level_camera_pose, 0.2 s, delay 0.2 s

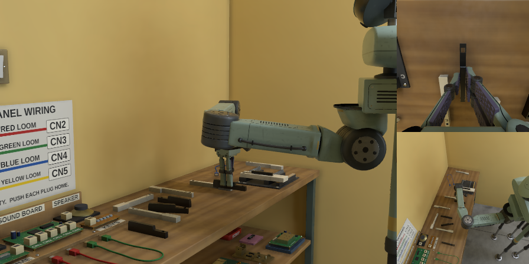R 103 391 1612, -1 100 0, -53 0 -85, 11. Base. Camera 440, 0 14 99, 100 0 0
R526598653499600500447500415011 B500500500

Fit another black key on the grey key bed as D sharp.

R530586657499600500469499405000
